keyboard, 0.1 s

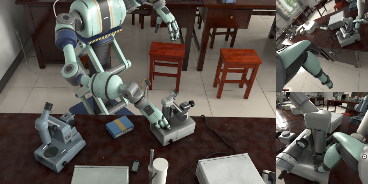R 123 884 863, 46 85 26, 49 0 -87, 42, tips 15 8 125, 15 86 126, 6 44 74, -10 40 66. L 140 646 1248, 0 100 0, -69 0 72, 96, tips 15 12 123, 21 -106 124, 4 -106 125, -13 -107 122. Camera 975, 0 63 77, 100 -1 0

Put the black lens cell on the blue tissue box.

R> d1 f1 x1
